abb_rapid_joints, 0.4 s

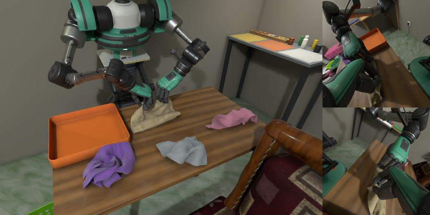R joints 51 31 -36 95 80 -92 -42, 478 -88 76, -15 -1 -99, 5 100 -2, 0, tips 16 45 122, 21 58 125, 4 55 124, -12 52 121, -28 54 109. L joints 59 30 -50 95 84 -82 -34, 470 25 78, -16 0 -99, -7 100 1, 0, tips 16 -45 121, 21 -58 124, 4 -58 124, -13 -55 122, -28 -57 110. Torso joints 199. Base. Camera 1140 -333 541, -73 38 -56, 46 89 1
T_ROB_R: MoveAbsJ [50.8,30.7,-35.7,95.0,80.1,-91.7,-41.9], vmax, fine, tool0;
T_ROB_R: g_MoveTo 0.0;
T_ROB_R: Set_thumb [15.7,44.7,122.4];
T_ROB_R: Set_index [21.5,57.8,125.0];
T_ROB_R: Set_middle [4.2,55.1,124.3];
T_ROB_R: Set_ring [-12.4,52.2,121.5];
T_ROB_R: Set_little [-27.7,54.4,109.1];
T_ROB_L: MoveAbsJ [59.4,30.1,-50.0,94.6,84.0,-81.8,-34.0], vmax, fine, tool0;
T_ROB_L: g_MoveTo 0.0;
T_ROB_L: Set_thumb [15.6,-45.0,121.1];
T_ROB_L: Set_index [20.6,-58.1,124.4];
T_ROB_L: Set_middle [3.7,-58.1,123.8];
T_ROB_L: Set_ring [-12.7,-55.2,121.9];
T_ROB_L: Set_little [-27.6,-57.0,109.6];
Set_torso [199.1];
Set_base [0.0,0.0,0.0];

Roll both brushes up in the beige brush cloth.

T_ROB_R: MoveAbsJ [56.0,26.9,-36.7,85.7,80.7,-94.0,-43.3], vmax, fine, tool0;
T_ROB_R: Set_thumb [15.9,50.3,120.3];
T_ROB_R: Set_index [21.0,51.9,122.9];
T_ROB_R: Set_middle [4.4,54.3,123.5];
T_ROB_R: Set_ring [-12.5,52.2,121.5];
T_ROB_R: Set_little [-27.6,54.4,109.1];
T_ROB_L: MoveAbsJ [63.3,26.1,-49.7,84.6,86.3,-85.1,-37.3], vmax, fine, tool0;
T_ROB_L: g_MoveTo 0.3;
T_ROB_L: Set_thumb [16.6,-48.4,119.7];
T_ROB_L: Set_index [20.2,-54.9,123.1];
T_ROB_L: Set_middle [3.7,-57.8,123.7];
T_ROB_L: Set_ring [-12.7,-55.1,121.9];
T_ROB_L: Set_little [-27.5,-57.0,109.6];
